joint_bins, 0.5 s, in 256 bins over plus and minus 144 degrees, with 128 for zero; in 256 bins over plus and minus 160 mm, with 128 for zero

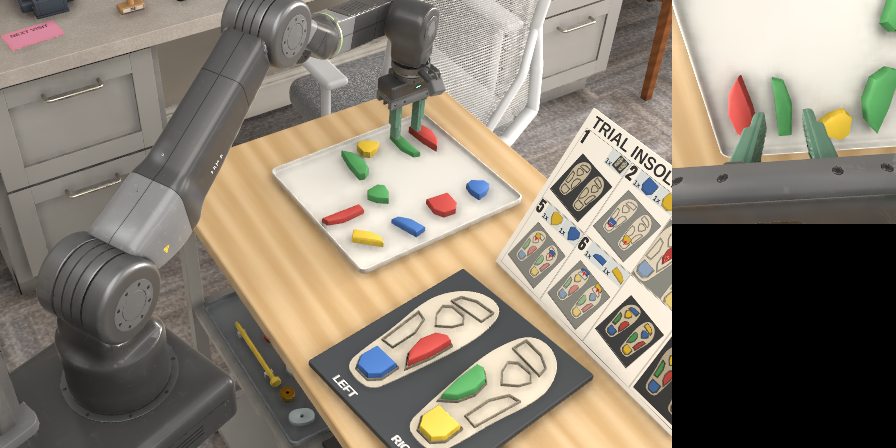R joints -9 70 34 0 75 115, 787 52 54, 0 0 -100, -96 28 0, 37. Torso joints 466. Base. Camera -363 -772 1102, 56 48 -68, 66 -75 1

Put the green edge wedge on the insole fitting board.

128 130 128 128 126 128 75 128 128 128 128
